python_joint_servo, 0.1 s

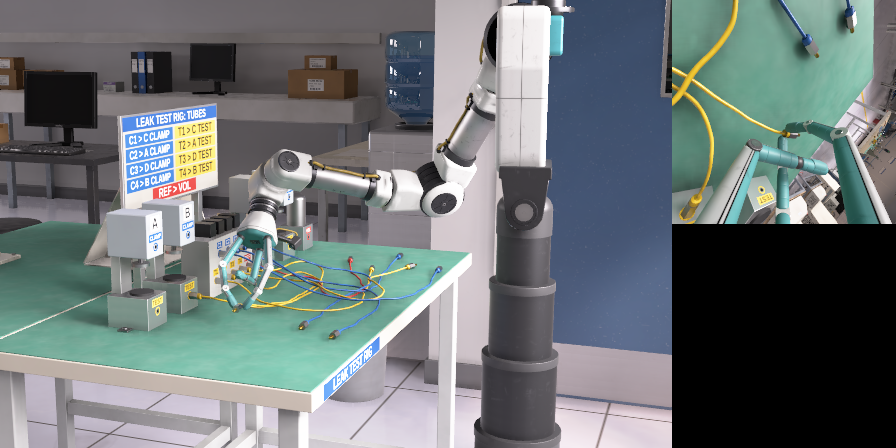R joints 24 22 -33 96 65 -78 -53, 543 2 41, 3 67 -74, 4 74 67, 37, tips 0 53 154, 10 3 199, -11 3 199. Torso joints 466. Base. Camera -22 1854 562, 20 -96 -18, -98 -20 0
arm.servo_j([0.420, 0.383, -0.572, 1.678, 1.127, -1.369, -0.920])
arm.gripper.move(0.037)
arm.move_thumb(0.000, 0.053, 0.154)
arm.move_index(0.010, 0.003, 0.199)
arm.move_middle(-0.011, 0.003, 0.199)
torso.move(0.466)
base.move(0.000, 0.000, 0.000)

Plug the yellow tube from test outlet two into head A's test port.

arm.servo_j([0.421, 0.383, -0.572, 1.680, 1.130, -1.372, -0.918])
arm.gripper.move(0.022)
arm.move_index(0.003, 0.002, 0.196)
arm.move_middle(-0.003, 0.002, 0.196)
